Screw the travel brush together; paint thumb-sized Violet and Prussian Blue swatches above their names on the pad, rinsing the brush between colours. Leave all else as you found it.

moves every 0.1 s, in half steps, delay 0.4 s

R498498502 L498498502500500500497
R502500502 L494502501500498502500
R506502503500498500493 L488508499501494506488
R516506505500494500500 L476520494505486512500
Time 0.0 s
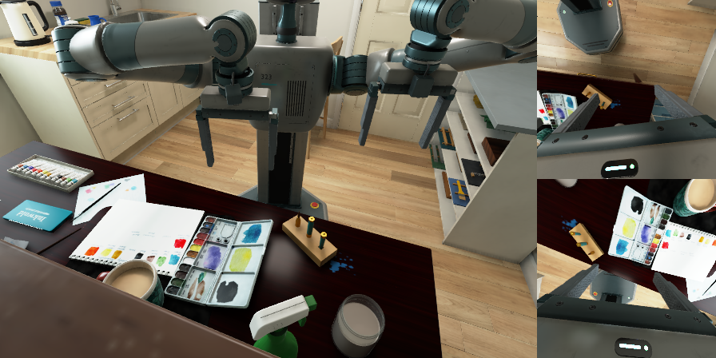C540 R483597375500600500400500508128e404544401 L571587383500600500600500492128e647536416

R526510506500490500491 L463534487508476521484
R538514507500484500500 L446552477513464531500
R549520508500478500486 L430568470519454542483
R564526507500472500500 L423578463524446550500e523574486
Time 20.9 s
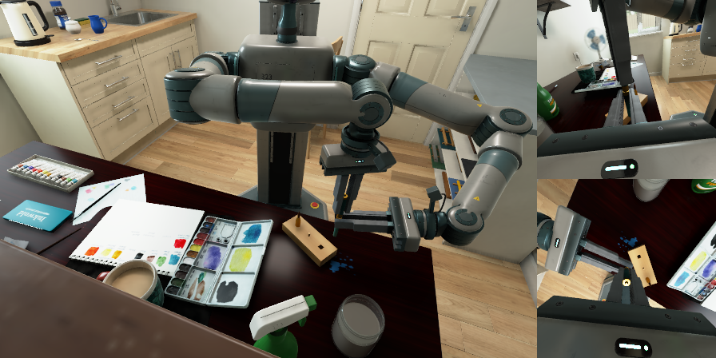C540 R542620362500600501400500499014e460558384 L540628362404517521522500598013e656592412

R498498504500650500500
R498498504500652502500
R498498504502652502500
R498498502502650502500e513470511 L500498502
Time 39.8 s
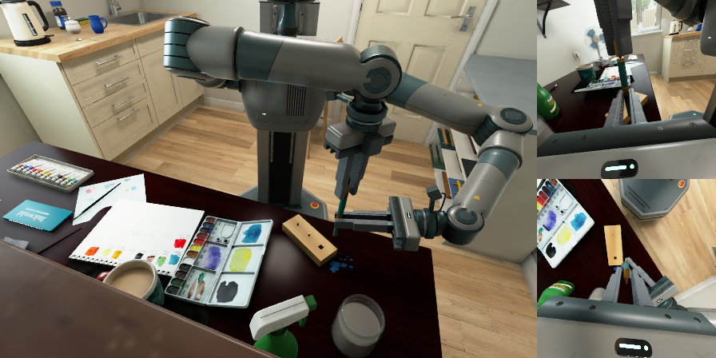C540 R542606362501600500585500552023e462538390 L540628362404518521522500598013e656592412

R498498504498350502500
R498500504500350502500
R498498502500350500500
R498498502500350500500
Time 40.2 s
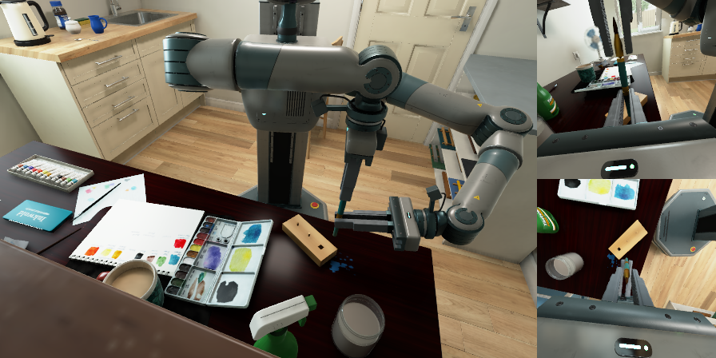C540 R542606361501600500515500599023e461544388 L540628362404518521522500598013e656592412

R498498502500350500500
R498498502498350500500
R498498502498350502500
R498498502498350502500
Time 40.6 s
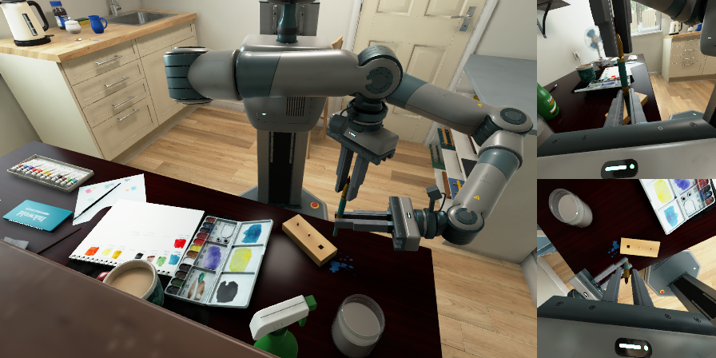C540 R542607362500600500435500576023e461549386 L540628362404518521522500598013e656592412

R500498504500350502500
R498498502500372502500
R498498502500416500500
R498498502500480500485e504490502
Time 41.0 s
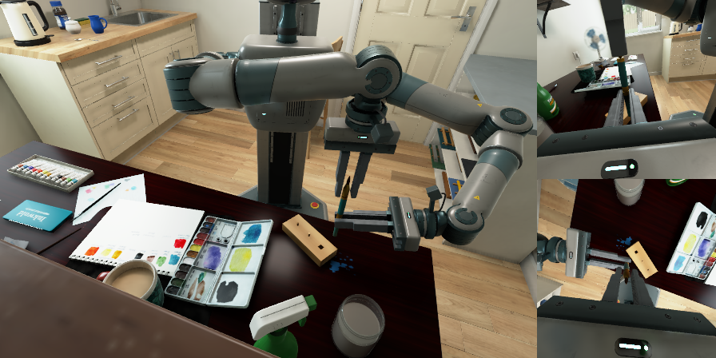C540 R542607361501600500400501502023e461553385 L540628362404518521522500598013e656592412

R498498504500552500500
R498498504500606500500e499468508
R498498502500638500500
R498498502500648498500
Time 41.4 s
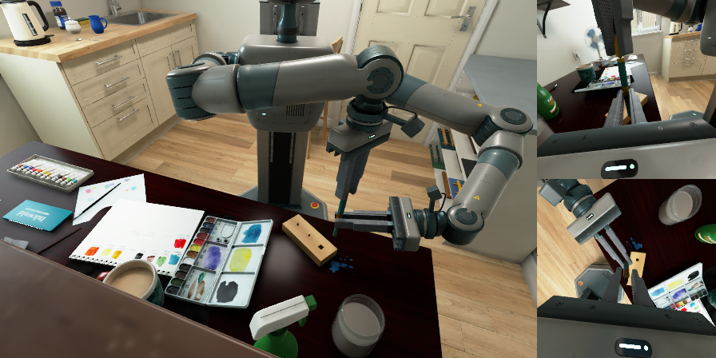C540 R542607361500600500420500440023e462556384 L540628362404518521522500598013e656592412

R498498502500650498500
R498498502500650498500
R498498502500652500500
R500498502500652500500
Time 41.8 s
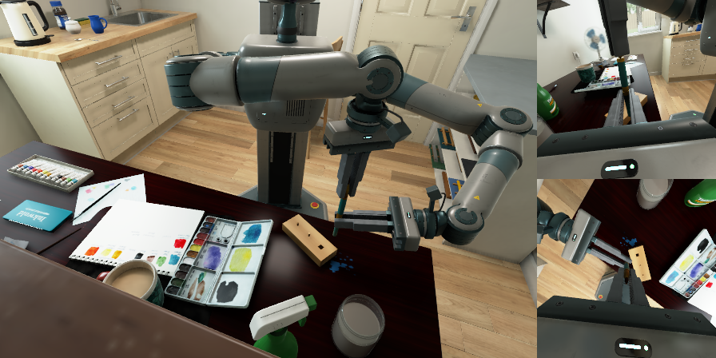C540 R542607362500600500400500492013e461552386 L540628362404518521522500598013e656592412

R500498504500652500500e505468512
R498498504500650498500
R498498504500650498500
R498498502500650498500
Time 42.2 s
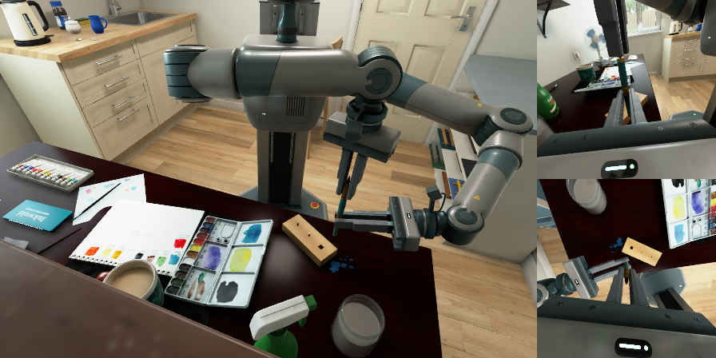C540 R542607361500600500428500570013e461548387 L540628362404518521522500598013e656592412

R498498502500654500500
R500498502500656500500
R500498502500658500500e510462519
R498498502500658500500
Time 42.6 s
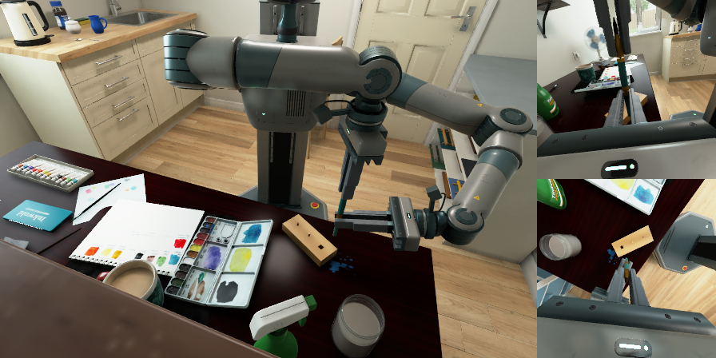C540 R542607362501600500506500600013e461543389 L540628362404518521522500598013e656592412

R498498502500658500500
R498498504500658500500
R498498504500658500500
R498498504500658500500e522456528
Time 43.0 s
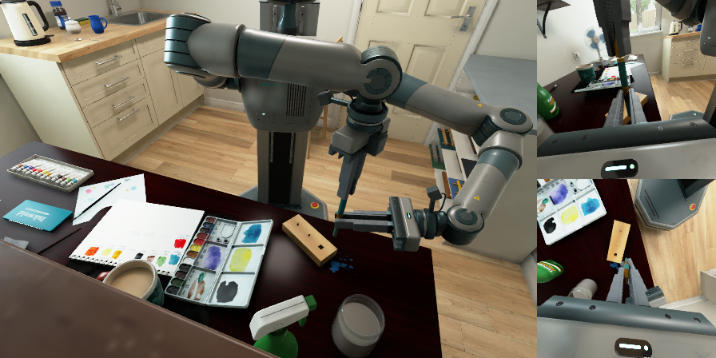C540 R542607361500600500581500559013e462537391 L540628362404517521522500598013e656592412

R498498504500658500500
R498498502500658500500
R498498502500658500500
R498498502500656500500
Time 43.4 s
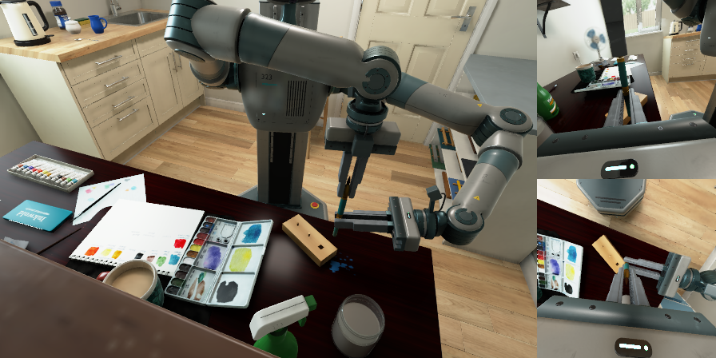C540 R542607362500600500597500474013e464530395 L540628362404518521522500598013e656592412

R498498502500618500500
R498498504500570500500
hold
hold
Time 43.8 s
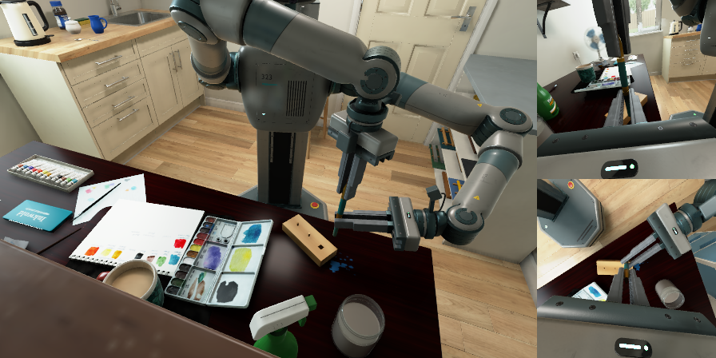C540 R542607361500600500540500408013e468522400 L540628362404518521522500598013e656592412

hold
hold
R498498502500450500510
R498496502500400500500
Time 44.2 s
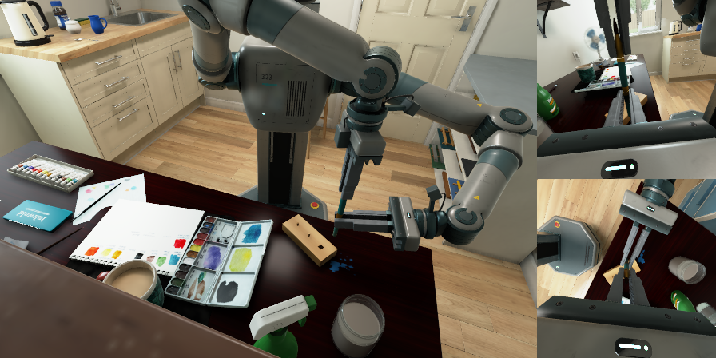C540 R542607361500600500500500400013e471518404 L540628362404518521522500598013e656592412

R498496502500360500500
R498498502500348500500
R498498502500344500500
R498498502498342500500
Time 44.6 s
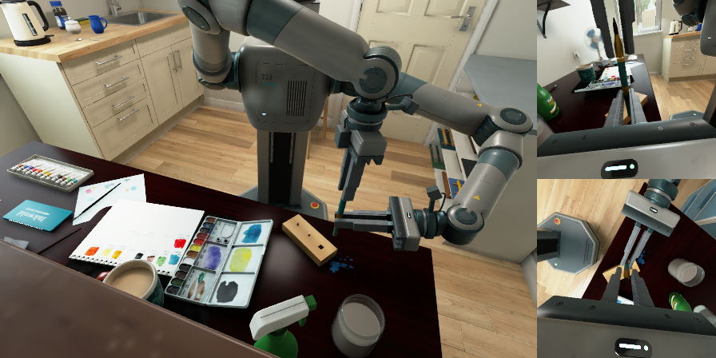C540 R543607362500600500512500401023e470518403 L540628362404518521522500598013e656592412

R498498502498342500500e486546471
R498498502498342500500
R498498502498342500500
R498498502500342500500
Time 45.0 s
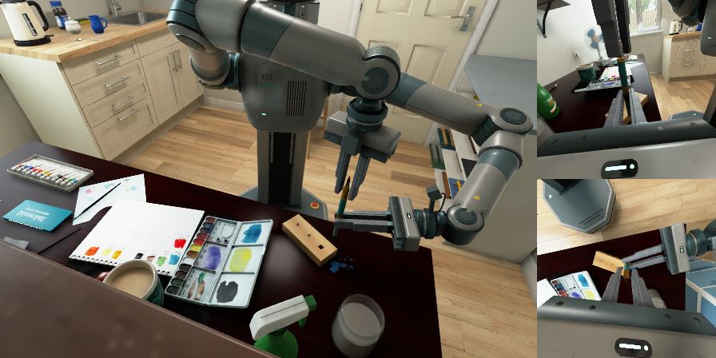C540 R542607362500600500583500444023e466525398 L540628362404518521522500598013e656592412

R498498502500342502500
R498498502500342502500
R500498502498344500500
R498498502500346500500
